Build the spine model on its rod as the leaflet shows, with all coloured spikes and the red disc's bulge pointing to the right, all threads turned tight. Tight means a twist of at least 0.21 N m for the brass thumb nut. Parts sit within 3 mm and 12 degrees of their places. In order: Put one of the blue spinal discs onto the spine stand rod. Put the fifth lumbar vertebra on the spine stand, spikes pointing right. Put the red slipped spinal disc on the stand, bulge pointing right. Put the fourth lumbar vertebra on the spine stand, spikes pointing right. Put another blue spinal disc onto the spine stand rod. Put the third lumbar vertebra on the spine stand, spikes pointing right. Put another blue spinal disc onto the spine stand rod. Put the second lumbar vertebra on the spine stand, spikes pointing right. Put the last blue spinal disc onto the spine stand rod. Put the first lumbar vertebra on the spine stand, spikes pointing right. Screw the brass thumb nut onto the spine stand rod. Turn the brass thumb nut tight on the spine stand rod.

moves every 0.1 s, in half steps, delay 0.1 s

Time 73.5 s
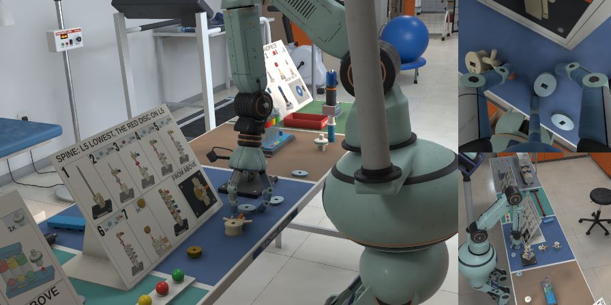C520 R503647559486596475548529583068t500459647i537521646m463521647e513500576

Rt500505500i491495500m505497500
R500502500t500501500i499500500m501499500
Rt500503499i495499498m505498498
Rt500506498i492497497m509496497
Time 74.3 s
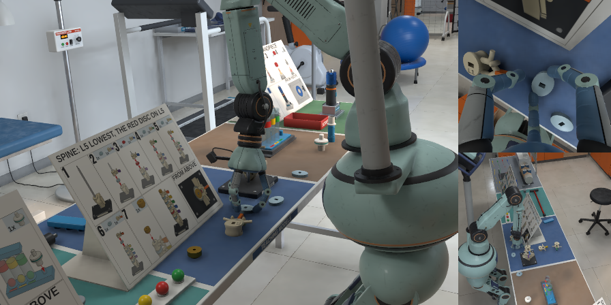C520 R503647559486596475548529583043t500475645i529514646m472514646e513500577

hold
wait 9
R498484501
R497466503
R492450507
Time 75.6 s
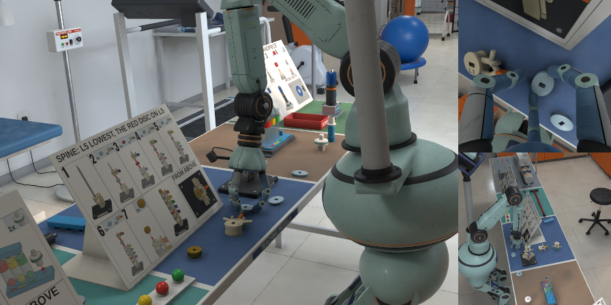C520 R503646560486596475548529583043t500475645i529514646m472514646e514499576

R486444509
R483444514498500501500
R480442517498502501500
R478436522
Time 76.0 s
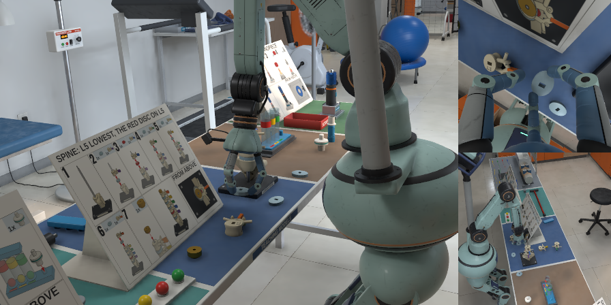C520 R500634562485596474548530583043t500475645i529514646m472514646e524489573

R475430527500502500500
R472416538
R473406546499504498500
R476400551
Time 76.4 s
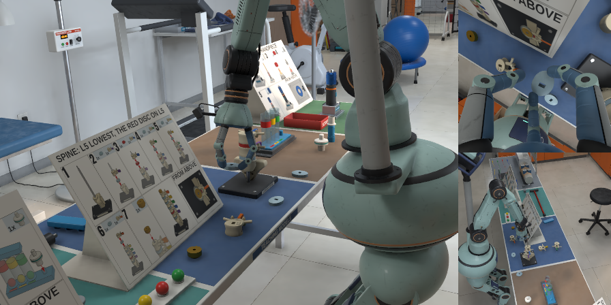C520 R494618568484595475549530582043t500475645i529514646m472514646e538479568

R483402553499504498500
R493402557500504500500
R503402558500504500500
R519406559500504500500
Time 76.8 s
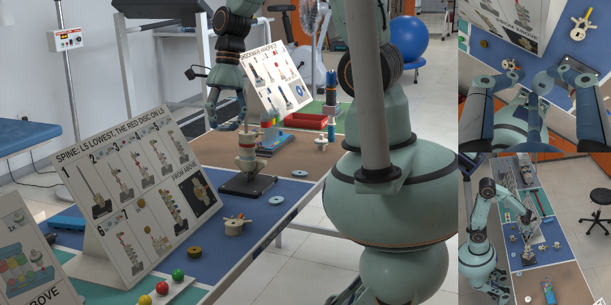C520 R491596580483595475552530580043t500475645i529514646m472514646e552473563

R531410559
R550424560497502499500
R562442558
R550480539
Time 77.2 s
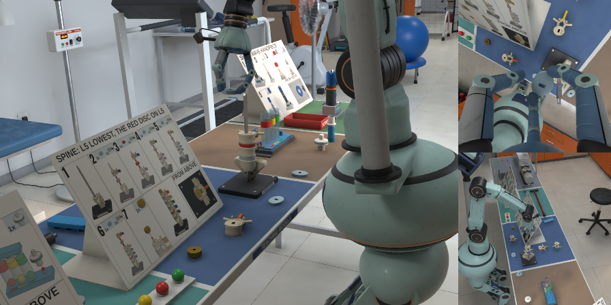C520 R498576593483595475554530579043t500475645i529514646m472514646e563470558

R529512520500500500500
R513518508
hold
hold
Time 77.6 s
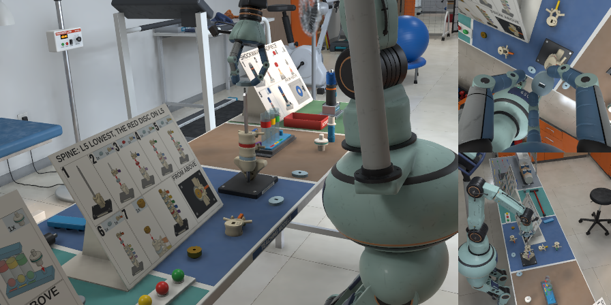C520 R506575599482595475554531578043t500475645i529514646m472514646e564470557

hold
hold
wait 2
R499504498
R499506498
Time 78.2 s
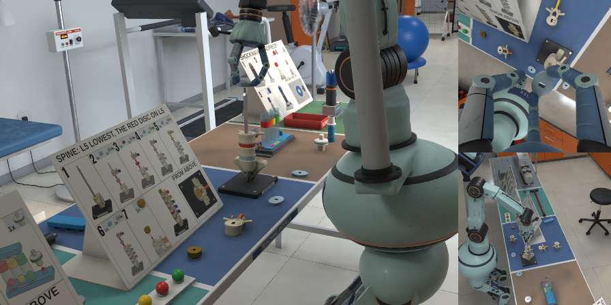C520 R506575599483595475554530579043t500475645i529514646m472514646e564470557

R500506500
hold
R500502500
R500504500
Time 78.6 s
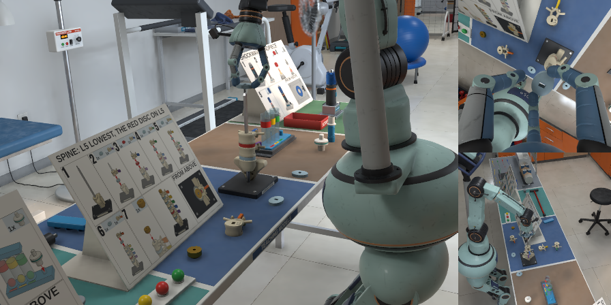C520 R506576599483595475554530578043t500475645i529514646m472514646e564470558

hold
R500502500
R500502500
R500504500
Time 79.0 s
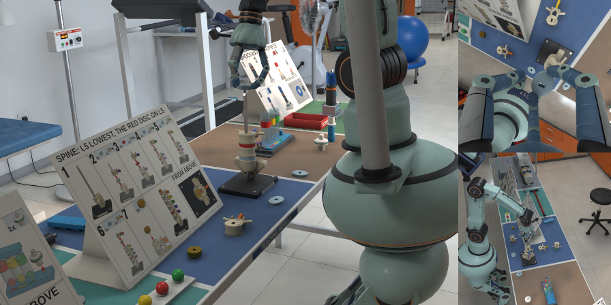C520 R506577599483595475554530579043t500475645i529513646m472514646e563470558

hold
R500502500
R500504500
R500504500
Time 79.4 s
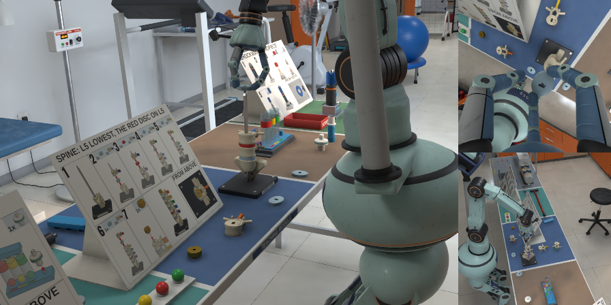C520 R506578599483595475554530579043t500475645i529513646m472514646e563470558

R500502500
hold
hold
R500514500
R500530500503502497500
